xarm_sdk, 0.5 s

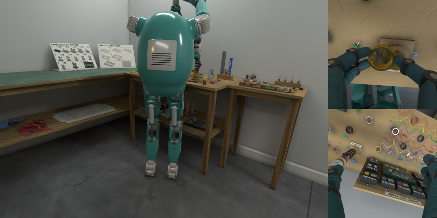R 478 -4 1261, 0 -1 -100, 12 99 -1, 126, tips 0 -75 146, 12 74 147, -12 74 147. L 279 -207 875, 2 0 -100, -49 -87 -1, 37, tips 0 28 145, 12 -26 147, -12 -27 146. Base. Camera -1412 -192 1074, 94 13 -32, 15 -99 3
right.set_servo_cartesian([477.6, -3.6, 1260.6, -179.7, 0.0, 173.3])
right.set_gripper_position(850)
right.move_thumb(0.0, -74.9, 145.6)
right.move_index(11.5, 73.6, 146.7)
right.move_middle(-11.5, 73.6, 146.7)
left.set_servo_cartesian([279.1, -206.9, 875.4, -179.5, -0.7, -29.2])
left.set_gripper_position(251)
left.move_thumb(0.0, 27.6, 145.2)
left.move_index(11.5, -26.4, 146.5)
left.move_middle(-11.5, -27.1, 146.3)
base.move(0.0, 0.0, 0.0)

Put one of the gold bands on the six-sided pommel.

right.set_servo_cartesian([477.6, -3.8, 1260.6, -179.7, 0.1, 173.3])
left.set_servo_cartesian([233.4, -225.2, 868.1, -179.4, -0.3, -30.7])
left.set_gripper_position(151)
left.move_thumb(0.0, 19.1, 143.3)
left.move_index(11.5, -19.9, 145.2)
left.move_middle(-11.5, -19.9, 144.6)
base.move(0.0, -0.1, 0.0)
